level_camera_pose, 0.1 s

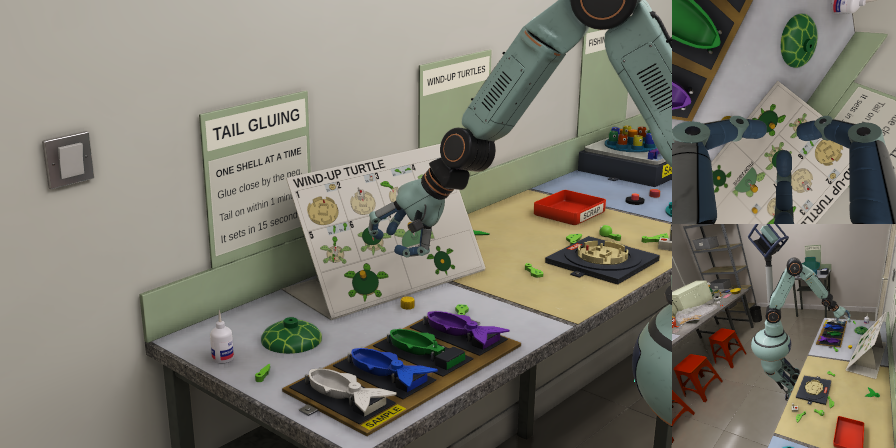R 80 638 1653, -56 78 29, -59 -62 52, 35, tips 0 -29 133, 21 12 133, -21 12 133. Base. Camera 823, -1 34 94, 100 3 0
R520659663444578529441438552035t500500500i500500500m500500500 B500500500

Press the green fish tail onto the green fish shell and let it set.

R521659664445578530440439552031t500505500
